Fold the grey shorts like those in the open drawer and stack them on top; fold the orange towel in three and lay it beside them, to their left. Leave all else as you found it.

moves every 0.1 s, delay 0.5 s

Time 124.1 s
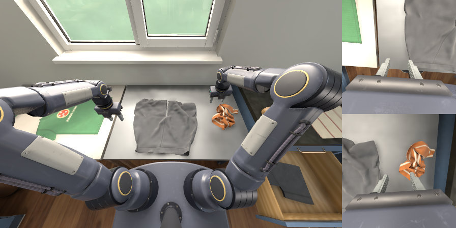C555 R575638373512598513599487501060e577542297 L426637337500600500600500500049e421535271 E500555

hold
hold
R497502505 L520500496500500499503
R493504512 L540501492500500498504
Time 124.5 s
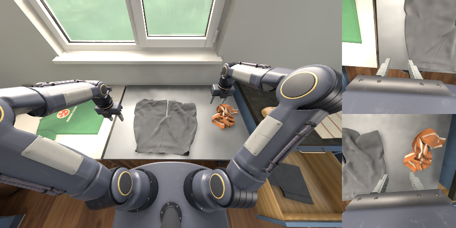C555 R573636368501600501600499500060e580543297 L426638337500600500600500500049e421535271 E500555

R491506515 L549502491500500497500
R491507514 L548502490500500496505
R491508513 L546504490500500496500
R491508513 L546505489500500497500
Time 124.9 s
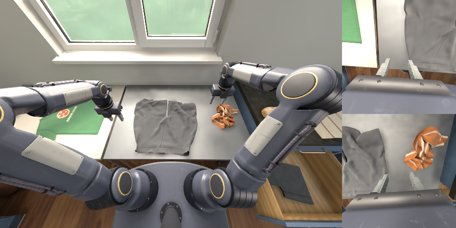C555 R573636367500600500600500500060e580543297 L426638337500600500600500500049e421535271 E500555

R490509513 L547505489500500497500
R490510513 L546506489500500496504
R490510512 L544507489500500496500
R490510511 L543507488500500496500
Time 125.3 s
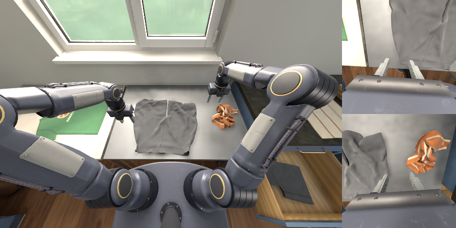C555 R569638373500600500600500500060e578547303 L444639333504600500600496500054e423534272 E500555

R490511511 L542507488500500496500
R490511511 L543508487500500497500
R490512510 L541510487500500498500
R489513510 L541511487
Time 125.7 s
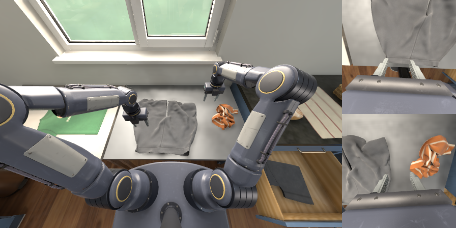C555 R566642378500600500600500500060e576551309 L461641330508600500600492500058e426534277 E500555

R489514510 L540513487
R490514509 L539515487
R489516509 L539518486
R489517509 L537519486
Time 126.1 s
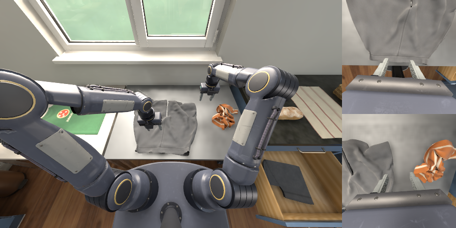C555 R561648384500600500600500500060e573555315 L482645325513599500599487501058e432535284 E500555

R488518509 L537521485e539511517
R488517508 L537522484e541512514
R488518507 L537524484e544513510
R489517507 L533522486e542513506
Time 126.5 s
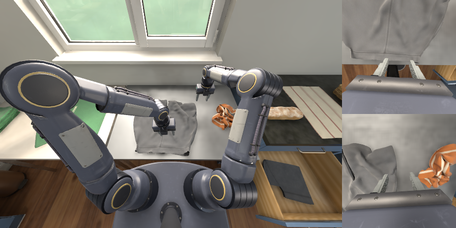C555 R556654389500600500600500500060e570560320 L500651319514599500599486500058e444537292 E500555

R493512504 L520514490e526509503
hold
R499499499
hold
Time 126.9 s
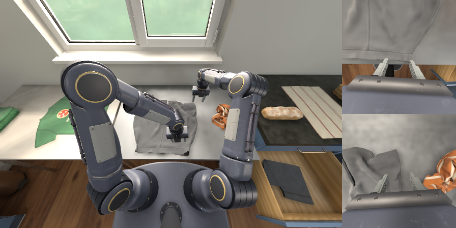C555 R551662393500600500600500500060e566567325 L516660313514599500599487500058e461541299 E500555

hold
hold
R499498499
hold
